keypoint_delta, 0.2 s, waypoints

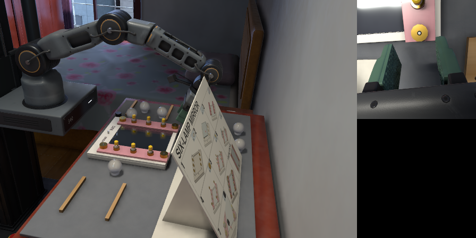R 43 507 974, -45 89 4, 9 0 100, 47. Base. Camera 599, 3 47 88, 100 -6 0

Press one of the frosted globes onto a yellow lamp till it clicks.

R525506519511487452457488446 B500500500
